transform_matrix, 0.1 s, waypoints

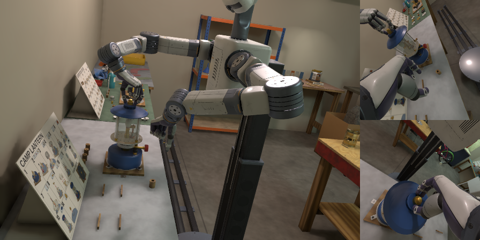R 475 3 1131, 0 0 -100, -100 3 0, 29, tips 14 25 124, 24 69 125, 6 69 126, -10 40 66, -21 39 59. L 344 277 1062, 0 0 -100, -27 96 0, 27, tips 15 -18 125, 15 -76 125, 6 -43 74, -10 -40 66, -21 -39 60. Base. Camera 506 1325 1538, -18 -93 -33, -98 14 15
right matrix: -0.031 -1.000 0.002 0.475 -1.000 0.031 0.004 0.003 -0.004 -0.002 -1.000 1.131; gripper: 0.029; thumb: 0.014 0.025 0.124; index: 0.024 0.069 0.125; middle: 0.006 0.069 0.126; ring: -0.010 0.040 0.066; little: -0.021 0.039 0.059
left matrix: -0.964 -0.266 0.004 0.344 -0.266 0.964 -0.002 0.277 -0.003 -0.003 -1.000 1.062; gripper: 0.027; thumb: 0.015 -0.018 0.125; index: 0.015 -0.076 0.125; middle: 0.006 -0.043 0.074; ring: -0.010 -0.040 0.066; little: -0.021 -0.039 0.060
base: 0.000 0.000 0.000

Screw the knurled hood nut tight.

right matrix: -0.038 -0.999 0.005 0.475 -0.999 0.038 -0.002 0.003 0.002 -0.005 -1.000 1.131; gripper: 0.018; thumb: 0.015 0.030 0.124; index: 0.024 0.064 0.125; middle: 0.006 0.063 0.126
left matrix: -0.965 -0.262 -0.002 0.345 -0.262 0.965 -0.003 0.277 0.003 -0.002 -1.000 1.062; thumb: 0.015 -0.019 0.125; ring: -0.010 -0.040 0.067
